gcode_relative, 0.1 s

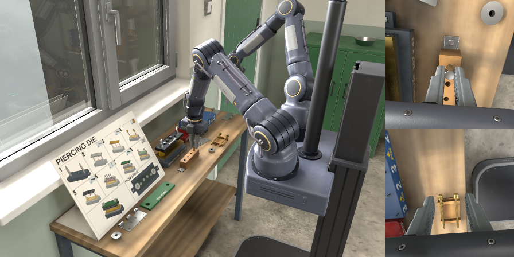R 401 -339 172, 0 0 -100, -100 1 0, 40. L 463 -46 66, 0 0 -100, -100 1 0, 12. Base. Camera -135 1178 862, 39 -79 -46, -89 -45 1

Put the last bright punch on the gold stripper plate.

T2 G91 G1 X0.2 Y0.1 Z13.6 A0.0 B0.0 C0.0 S0.0
